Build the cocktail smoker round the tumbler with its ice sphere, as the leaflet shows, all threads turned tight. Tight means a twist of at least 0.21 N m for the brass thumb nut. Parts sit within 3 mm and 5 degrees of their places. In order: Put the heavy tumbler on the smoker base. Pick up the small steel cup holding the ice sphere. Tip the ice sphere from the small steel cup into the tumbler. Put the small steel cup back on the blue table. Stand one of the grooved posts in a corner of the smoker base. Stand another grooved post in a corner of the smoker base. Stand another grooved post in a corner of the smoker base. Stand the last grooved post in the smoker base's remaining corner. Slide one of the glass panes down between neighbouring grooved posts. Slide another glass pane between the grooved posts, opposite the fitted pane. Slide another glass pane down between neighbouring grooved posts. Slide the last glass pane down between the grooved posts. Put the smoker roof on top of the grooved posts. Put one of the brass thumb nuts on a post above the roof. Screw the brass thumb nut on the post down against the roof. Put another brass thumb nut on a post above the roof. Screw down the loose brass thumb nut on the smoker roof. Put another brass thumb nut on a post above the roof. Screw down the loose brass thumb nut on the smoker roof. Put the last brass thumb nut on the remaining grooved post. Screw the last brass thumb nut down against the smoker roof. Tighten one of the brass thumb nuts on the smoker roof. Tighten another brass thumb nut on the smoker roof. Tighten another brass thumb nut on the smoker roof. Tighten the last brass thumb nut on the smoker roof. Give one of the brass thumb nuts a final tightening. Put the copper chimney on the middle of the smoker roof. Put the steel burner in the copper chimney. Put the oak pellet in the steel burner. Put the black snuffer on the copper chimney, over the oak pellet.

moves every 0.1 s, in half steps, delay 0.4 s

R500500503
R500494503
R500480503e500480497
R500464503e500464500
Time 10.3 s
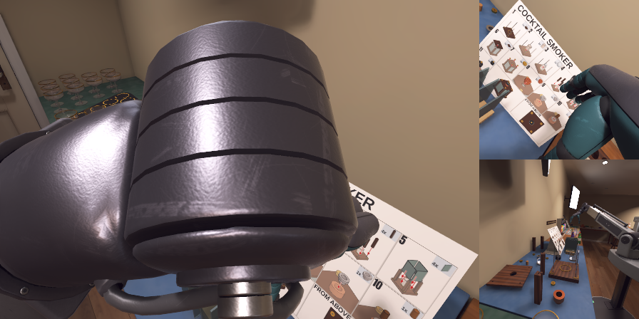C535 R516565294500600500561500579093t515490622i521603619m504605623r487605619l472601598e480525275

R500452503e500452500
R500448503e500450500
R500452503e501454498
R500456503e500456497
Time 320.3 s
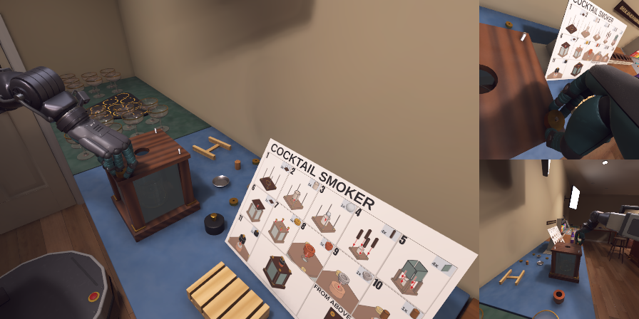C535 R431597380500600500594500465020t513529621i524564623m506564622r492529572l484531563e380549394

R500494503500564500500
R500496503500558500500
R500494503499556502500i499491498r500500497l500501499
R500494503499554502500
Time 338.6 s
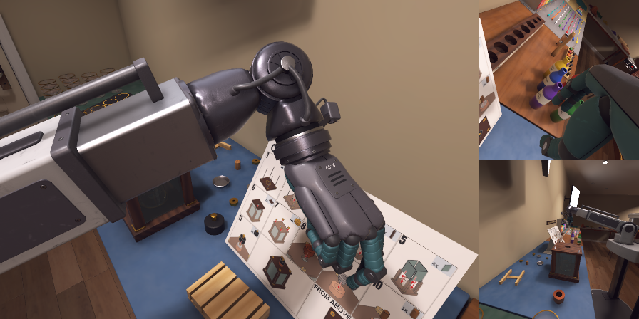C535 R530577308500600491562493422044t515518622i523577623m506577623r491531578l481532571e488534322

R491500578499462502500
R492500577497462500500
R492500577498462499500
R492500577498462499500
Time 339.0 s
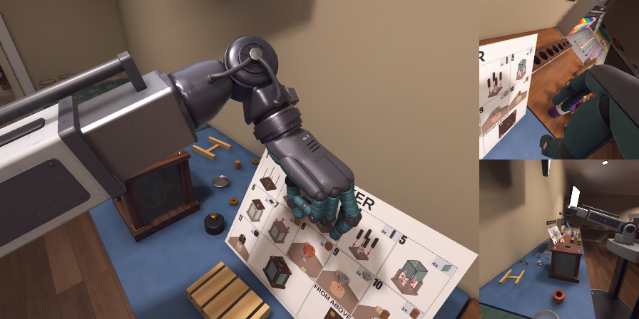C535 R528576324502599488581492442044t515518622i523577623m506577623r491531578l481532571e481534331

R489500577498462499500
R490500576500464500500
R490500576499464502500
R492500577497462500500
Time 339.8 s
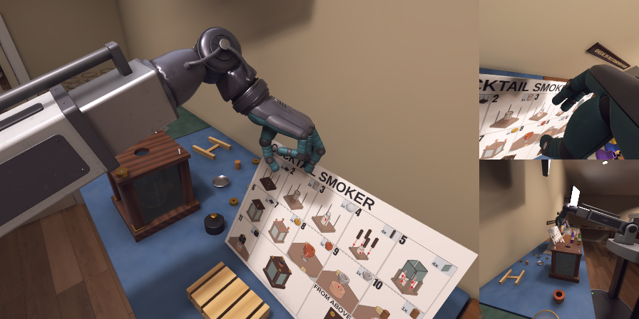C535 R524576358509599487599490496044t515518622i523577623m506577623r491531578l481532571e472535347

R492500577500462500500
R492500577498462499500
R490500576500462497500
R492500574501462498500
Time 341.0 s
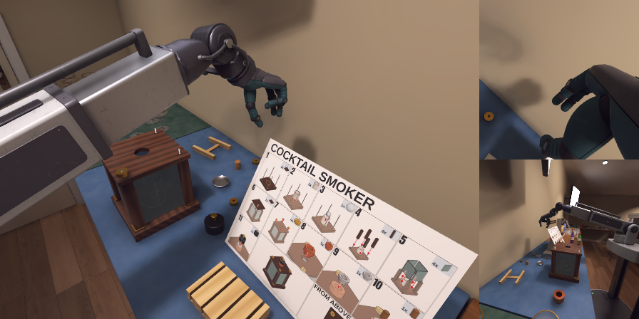C535 R517576408522598497567487573044t515518622i523577623m506577623r491531578l481532571e473534369

R493514575500462497500
R493520572500462497500
R492528574501462498500
R493540575501462498500
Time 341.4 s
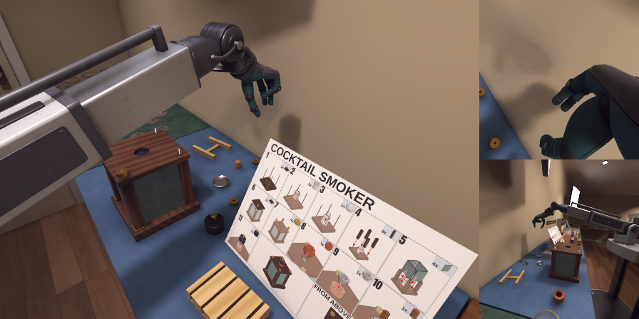C535 R515577425524597504544486589044t515518622i523577623m506577623r491531578l481532571e477535378

R493552575501462498500
R494568571501464498500
R497582563501468498500
R497596550500474500500
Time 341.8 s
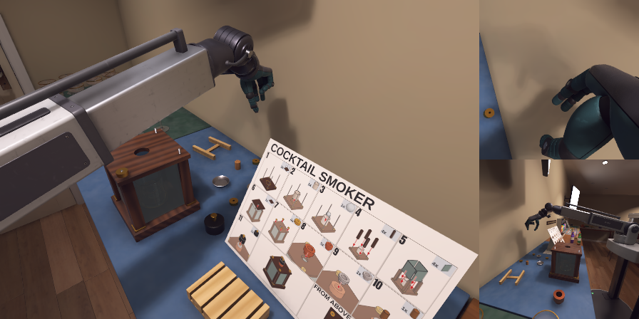C535 R512583441524597510517486598044t515518622i523577623m506577623r491531578l481532571e483540389

R498604539500480500500
R499606524500488500500
R500606513500492500500
R501602506
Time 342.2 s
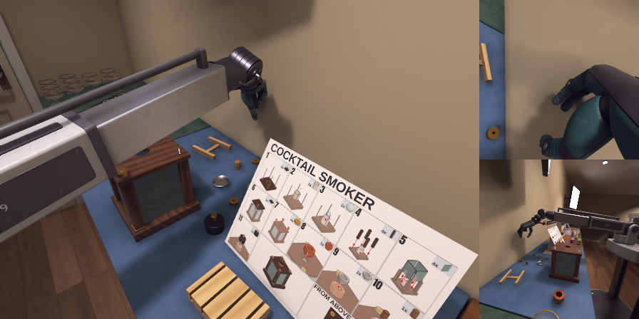C535 R511600455522596515493486599044t515518622i523577623m506577623r491531578l481532571e489555401

R502594501
R502574501
R500552500
R501530498
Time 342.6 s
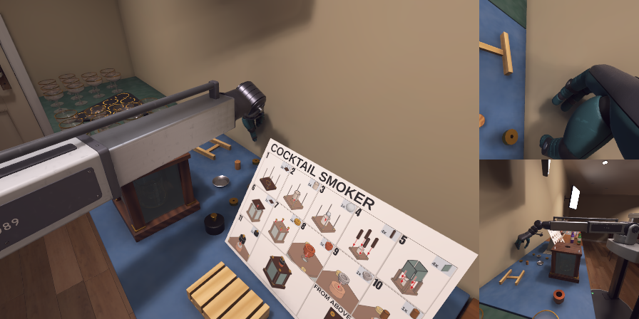C535 R510623459522596517486486598044t515518622i523577623m506577623r491531578l481532571e491575405

hold
hold
hold
hold
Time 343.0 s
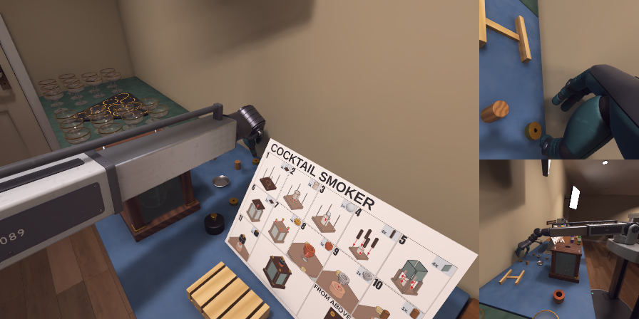C535 R510635459522596517486486598044t515518622i523577623m506577623r491531578l481532571e491586405

hold
R502498497
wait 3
R508516503
R514532508
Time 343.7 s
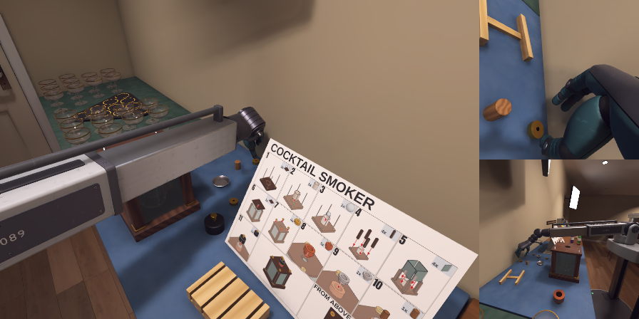C535 R511635459522596517486486598044t515518622i523577623m506577623r491531578l481532571e491585404

R516544509
R514548508
R508542503
R503530500
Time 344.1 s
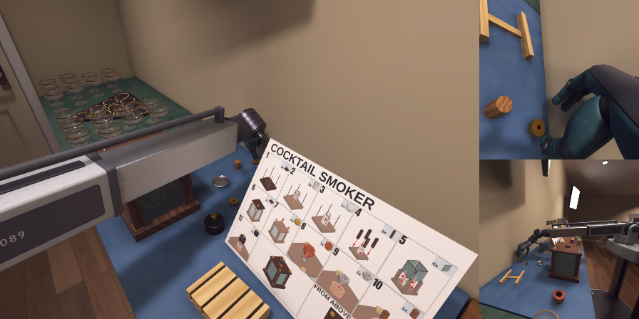C535 R512639460521596517486486598044t515518622i523577623m506577623r491531578l481532571e493589405

R500514500
hold
hold
R502506501492500494500t502501501i500498500m500498500
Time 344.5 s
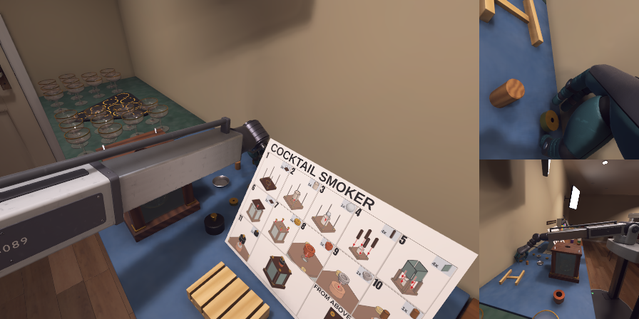C535 R513647461522596517486486598044t515519622i523577623m506577623r491531578l481532571e494596407

R500504503486500489500t501504501i500495500m500495500
R500502503492500491500i500495500
Rt501504500i500494500m500495500
Rt501505500i500494500m500495500
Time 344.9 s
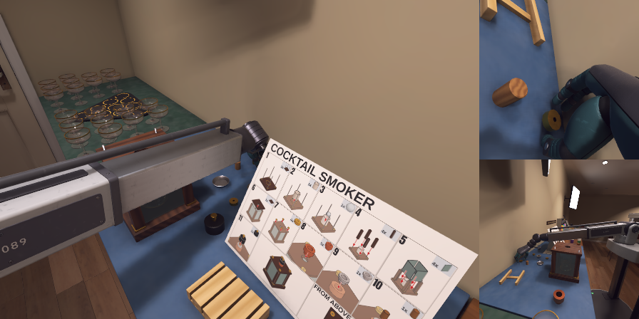C535 R513647460523596514486489598042t514520622i523577623m506577623r491531578l481532571e494595408

Rt501505500i500494500m500495500
Rt500505500i500494500m500495500
Rt500505500i500494500m500495500
Rt500505500i500494499m500495500
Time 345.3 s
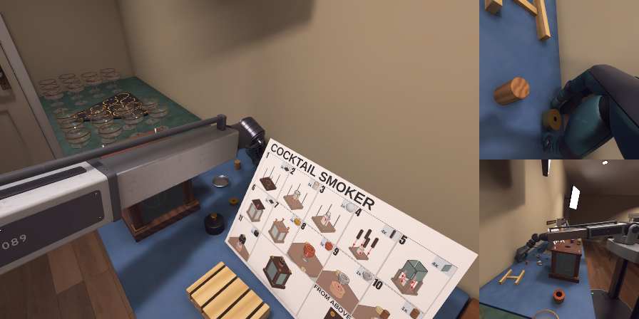C535 R513647461527596510486493599032t515523622i523570623m506571623r491531578l481532571e492594409

Rt501501500i500499500m500495500
Rm500495500
R501492498t502511497i499495499m500496498r500500499l501500499
R501472498t502521493i498489497m500493496r500499496l502500497
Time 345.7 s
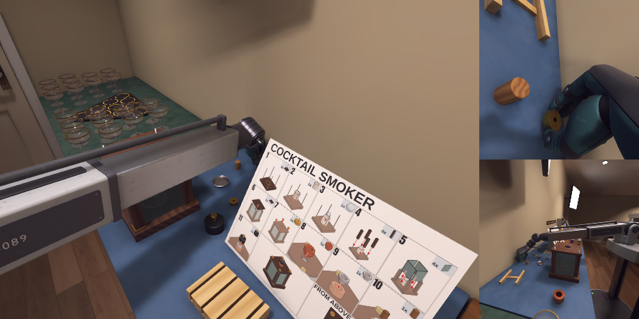C535 R513647461527596510486493599023t514527623i524565623m506565623r491531578l481532571e492594409

R495446496t502523492i498488497m500493496l502499496
R486424495500498500500i498487497m500492497r500499496l502499496
R471418488499496502500t503522492i498486497m500491497r500499496l502499496
R452420481499494502500t503524491i498484496m500490496r500499496l502499496
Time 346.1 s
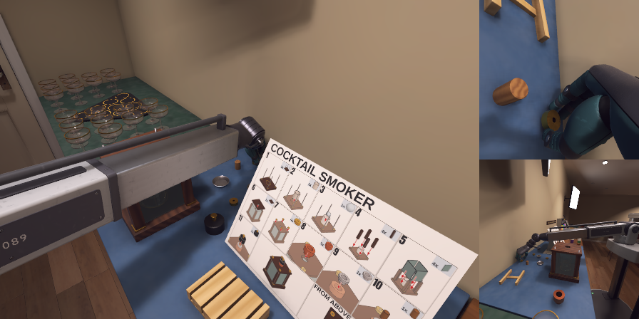C535 R513645461527596511486493599020t515528622i524564623m506562623r492531577l482532570e492592409

R435428473500492500500t503527489i498483495m499488495r500499496l501499496
R423442469500490500500m499489495r500499496l501499496
R417450467500488500500r500499496
R415450466500488500500t505527489r500499496l501500498
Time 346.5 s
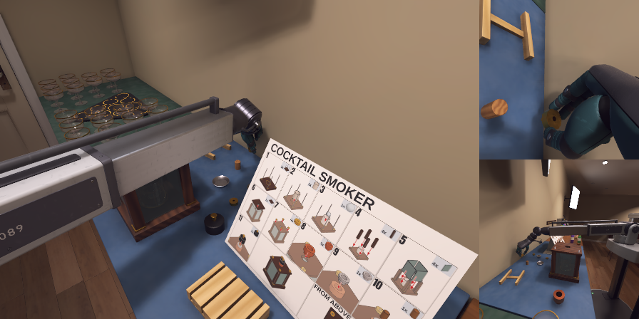C535 R507628458526596511483494598019t514529622i524564623m506562622r492530573l483530564e487577406

R419452468499490502500r500499496l500501498
R416452469499490502500
R417452467500490500500t506527489r500500496l500501499
R415450466502488501500
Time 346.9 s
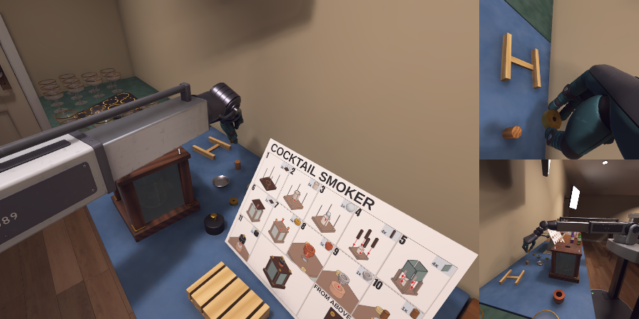C535 R489616451526596513475493597018t513529622i525564623m505561622r492529569l484529560e472567398

R417450467500488503500r500500497l500501499
R419452468499490502500
R417452467499490502500
R419452468499488502500
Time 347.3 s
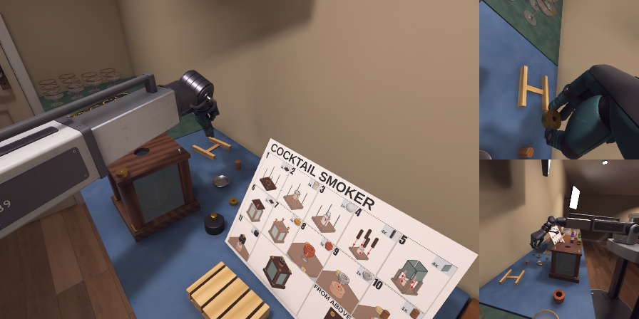C535 R470605444525595516468493594018t514529622i525564623m505561622r492528566l483530558e457558390

R422454471499488502500
R426456472500490500500
R438470476500492500500
R459496484
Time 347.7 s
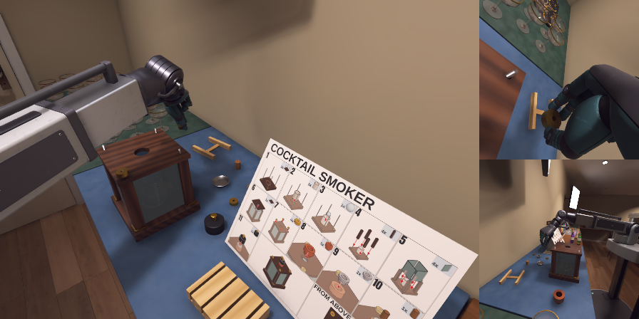C535 R452594437524596517460493591018t514529622i525564623m505561622r492528564l483531557e443549382

R482510494500498503500i496482495m500491496r499501498
R494510498
hold
R503500500
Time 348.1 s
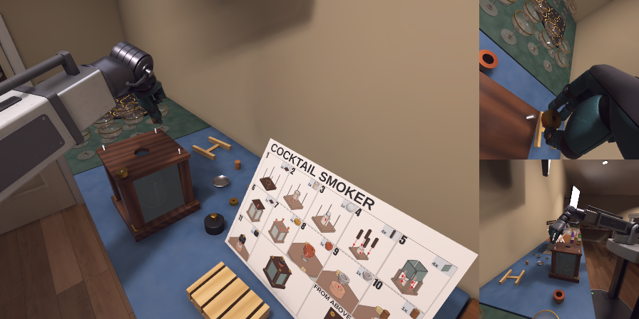C535 R438588432523595519455494589018t514529622i525564623m505561622r492528564l483531557e432545377

hold
hold
hold
R504500501
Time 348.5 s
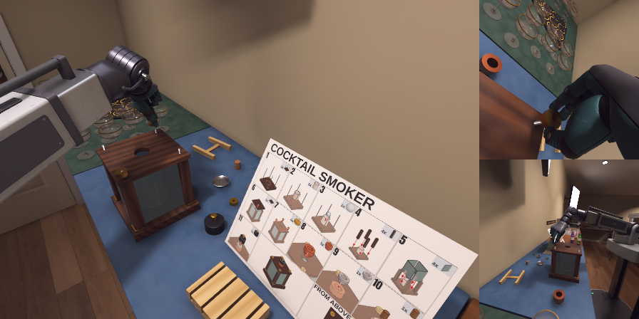C535 R437590432522596519455493589018t515529622i523565623m505561622r492529564l482531556e431546377

hold
Rt503526489r500500499
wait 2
R504500501496500505500
R504502501490500510500
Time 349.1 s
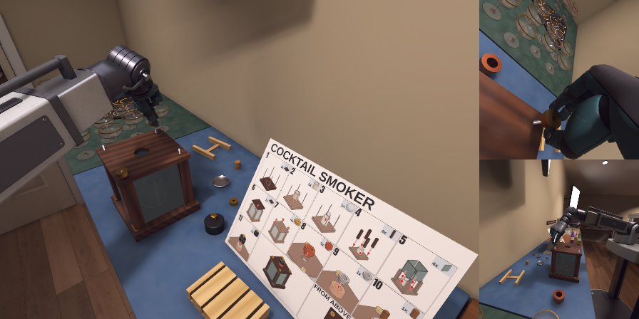C535 R437590432522596519455493589018t515529622i523565623m505561622r492529564l482531556e432546377

R506502502488500513500
R508502503486500515500
R508500503488500516500
R506500505492500511500
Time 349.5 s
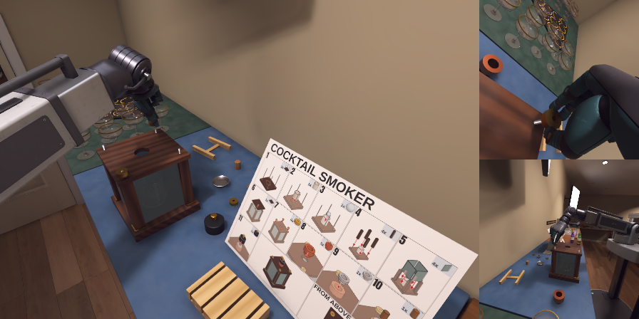C535 R437590432519597516455494589018t515530622i523565623m505561622r492529564l482531556e433545379

R504500501495500506500
R503500500
hold
Rt502526490m500492497
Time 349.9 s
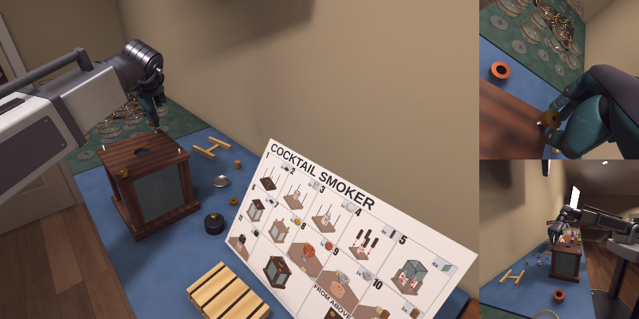C535 R438590433509599507455497589018t515530622i523565623m505561622r492529564l482531556e438544383

hold
R502504501
R502510501
R502510501
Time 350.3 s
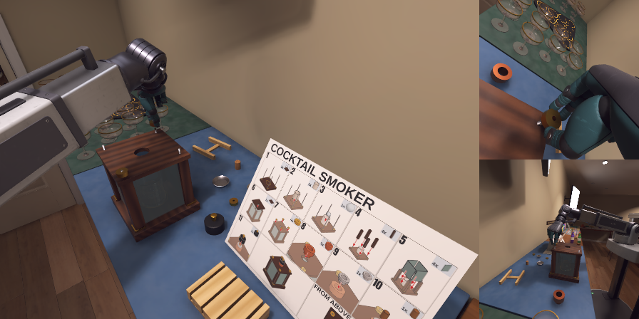C535 R438590433508600506455498589018t514530622i523565623m505561622r492529564l482531556e439544384

R501508498
R501506498
R503506500
R503510500
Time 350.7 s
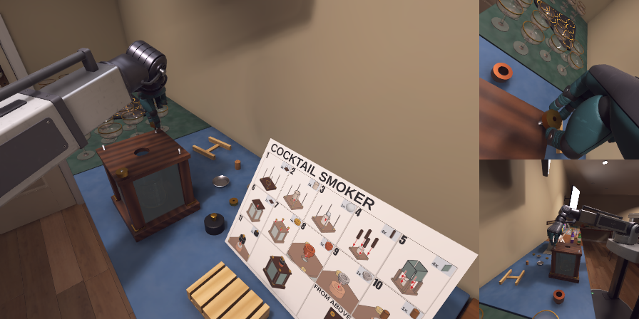C535 R438592433508599506455498589018t512530622i523564623m505562622r492529564l482531556e439545384

R503510500
R503510500
R503510500t505526490m500490496
hold
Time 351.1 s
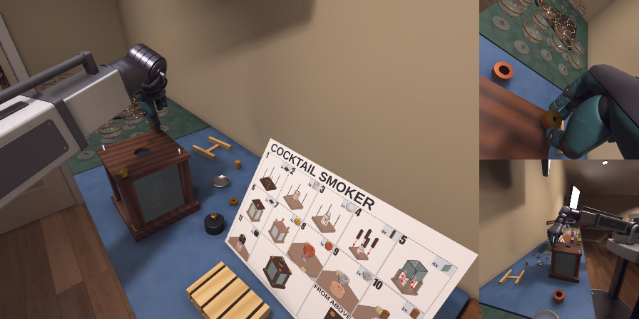C535 R438594433508599506455498589018t512530622i523564623m505562622r492529564l482531556e439547384

R503500500
hold
hold
hold
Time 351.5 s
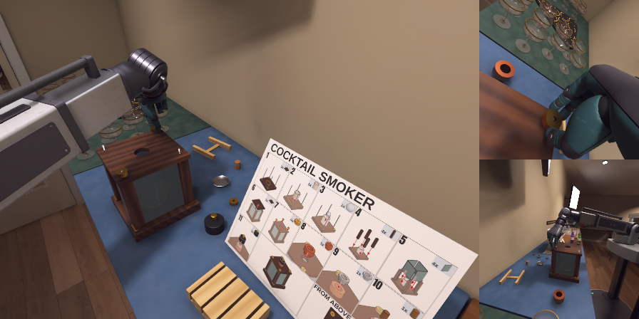C535 R437595433508599507455498589018t512530622i523564623m505561622r492529564l482531556e439548384

Rt506526489m500491496
hold
Rt506525490i498482495m500492497
Rt503512496i499491498m500496498
Rt499500500i499500500m500501500r500500499l501500500
Rt499499500i499501500r500499500l501500500
Rm500501500r499500500l499500500
Rt500500499i500501500r500501500l500500501
Rt500499500i500501500m500501500r500501500
Rt501495500i500505500m500505500r500500501l501500502
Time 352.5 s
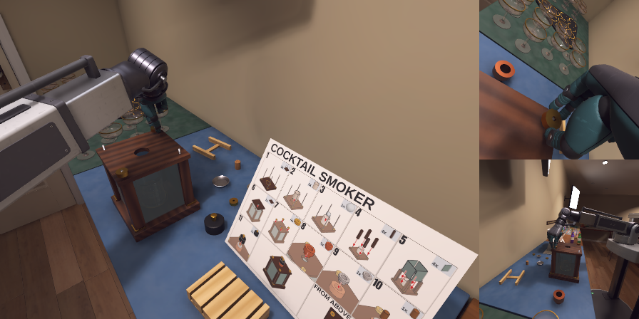C535 R437595433508599506455498589022t512528622i523566623m505563622r492528564l483531556e439548384

Rt502493500i500510499m500511500r500499505l501499505
Ri500509500m501511500r500499507l501499507
Ri500503499m501506500r499502509l500500506
Rt501499500r499502507l500501505
hold
R503500500498500503500r500501504l500502507
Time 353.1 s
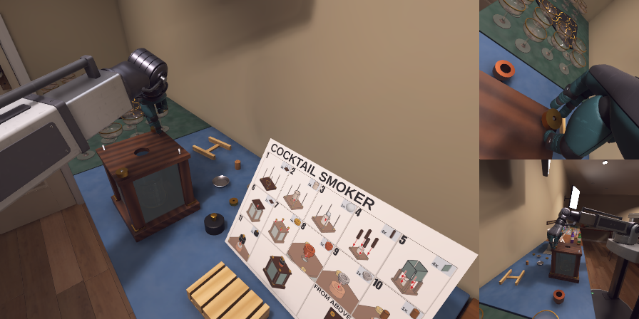C535 R438595433508599506455498589034t513523622i523573624m505570623r492528567l483530559e439548384

R502500501494500508500i501500500r500501503
R502500501491500508500l500501502
R502500501491500508500l500501502
R502500501494500508500
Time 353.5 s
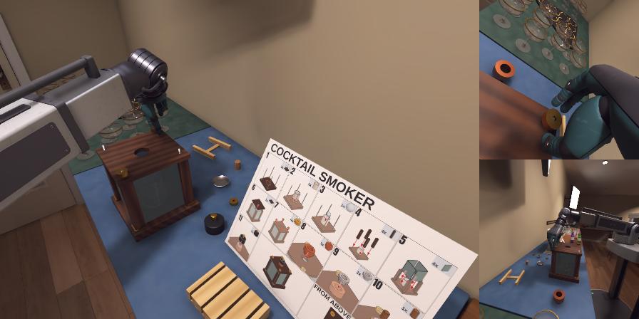C535 R437595433508600506455498589038t515521622i523574623m506574623r491530575l482531565e439548384

hold
Rl500500501
hold
Ri500501500m500501500
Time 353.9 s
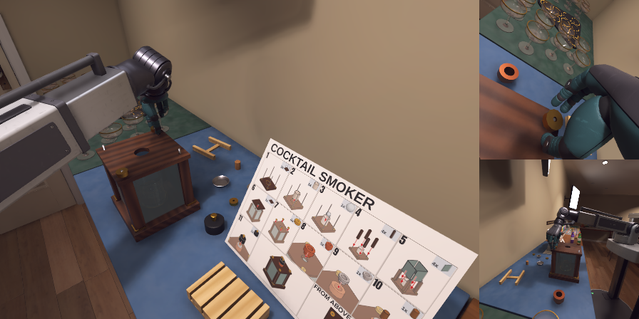C535 R437596433501600500455500589038t515521622i524574623m506574623r491531578l482532569e441548387

R503500500500496500500t500501500
R503500500500490500500t501507499i499498500m500497500r500500498l501500500
R503498500500480500500t500502500i500499500m500499500r500500499l500500501
R501498498500472500500t500504499i500499500m500499500
R503500500500476500500t501510498i500495500m500495499r500499497l500500498
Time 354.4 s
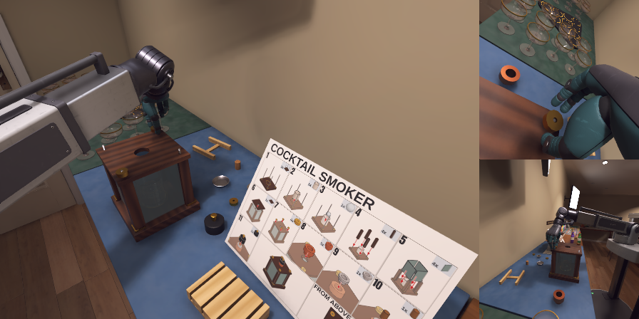C535 R437596433500600500455500589039t515521622i524574623m506574623r491531579l482532570e442548388

Rt500499500i500501500m500500501r500500499l500500501
Rt500504500i500498500m500497500r500499498l501500499
Rt500495501i500501500m500502501r500500501l500500502
Rt500498501i500501500m500499500
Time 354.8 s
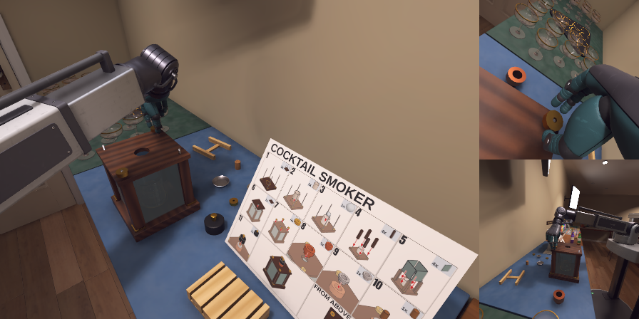C535 R437595433501600500441500581033t515525621i524573623m506573623r491531578l482532570e445547390

Ri500498500m500497500
Ri500496500m500495500
Rm500495500
Ri500496500m500495500
Ri500496500
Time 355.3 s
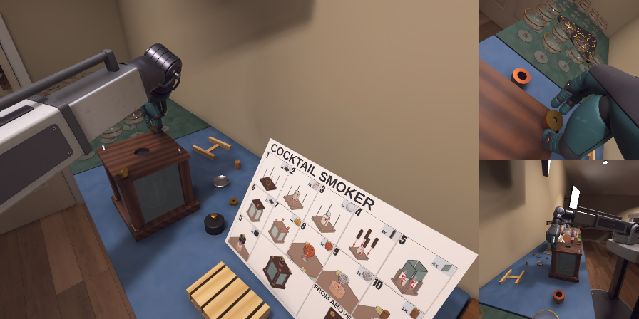C535 R437595433501600500439500579032t515524622i524572623m506571623r491531578l482532570e445547391

Rt500501500m500499500
R503500500500528500500t500507499i500499500m500498499r500500499l501500500
R503500500500574500500t501513497i499497499m500495498r500499496l501500497
R501500498500602500500t502519494i499493498m499492496l502499496
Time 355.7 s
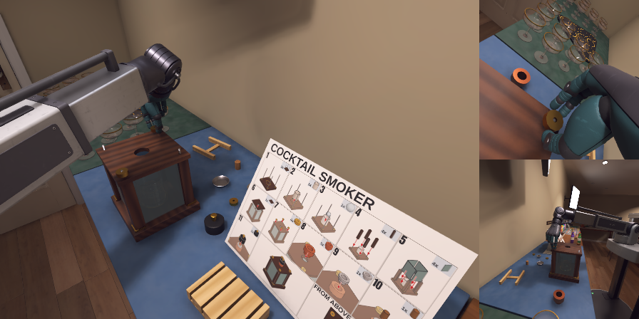C535 R437596433501600500439500579027t515524622i524567623m506565623r491531578l481532570e445547391

R500500500502610501500m499492497r500499496
R500498500503610500500t504517494i499491498m500491497r500499496l502500496
R500498500501610498500r500499496l502500496
R500498500501610498500r500499496
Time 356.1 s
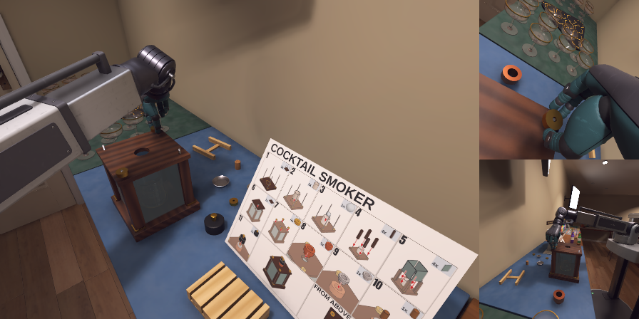C535 R437596433501600499471501596022t514528622i524565623m506563622r491531577l482532569e436548384

R500496503501610498500r500499496l501499496
R500498503501612498500
R500498503501612498500m499492497r500499496l500500497
R502496501501610498500t505517494r500499496l500500498
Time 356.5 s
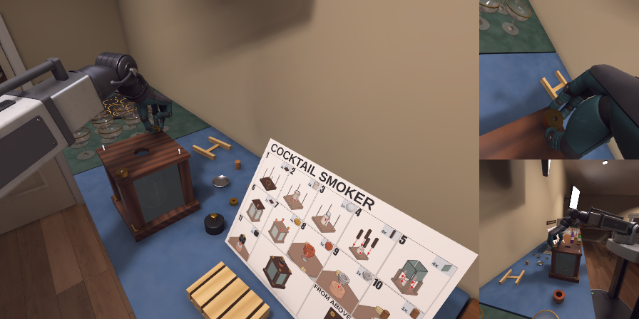C535 R437596432499600499550501587020t513529621i524565623m506562622r492530573l484531563e418548384

R503496502500610500500
R503498502500612500500t506518494r500500496l500500498
R503496502497610500500
R503496502497582500500
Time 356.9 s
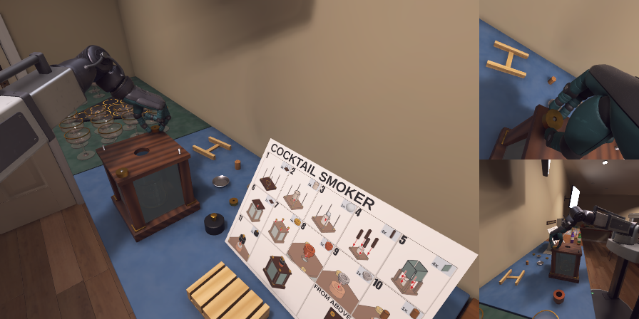C535 R437596432499600500597501523020t513528621i524564623m506562622r492528569l484530560e407548400

R503496502497540500500
Rr500501497
hold
R503500500
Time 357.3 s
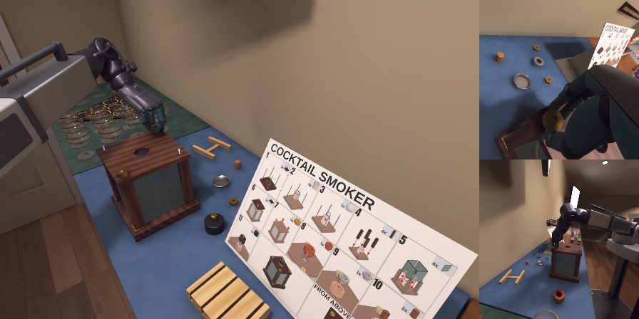C535 R437596432500600501585501447020t514528622i524564623m506562622r492528566l483530557e408547420

hold
hold
hold
hold
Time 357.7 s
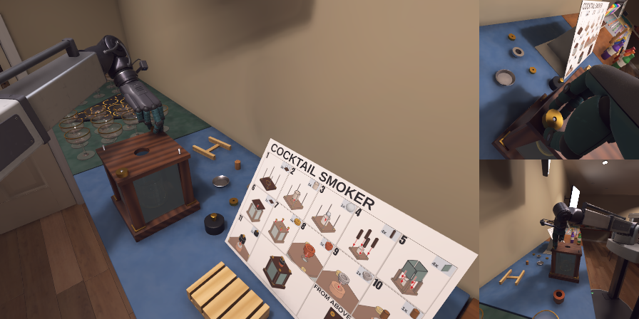C535 R437596432500600500579500439020t514528622i524564623m506562622r492529564l483530557e409548421

R506498502500494500500t502510497i499495499m500496498r500500499
R508496503500482500500t500501500i500499500m500499500r500500499
R506496505500448500500t500499500i500501500m500501500r499500500
R505498504500412500500r499500500
R503498502500396500500t501500500i500502500m500501500r500500499
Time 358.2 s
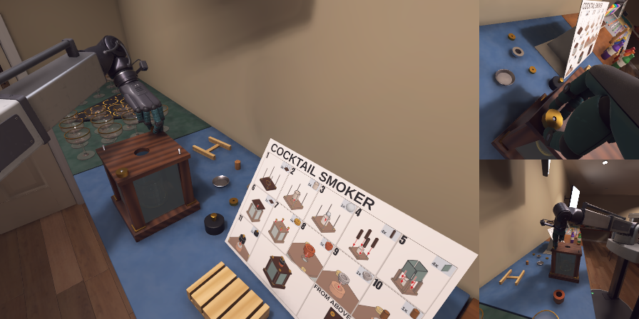C535 R437596432500600500580500439020t515528622i524564623m506561622r492529564l483530557e409548421

R502500501501392498500i500502500r500500499
R503500500503392500500t500496499i500505500m500504499
R503500500502392501500t500496499i500505500m500509499r500501506l500499504
R500500500502392501500t500497500m501508500r500501507l500500508
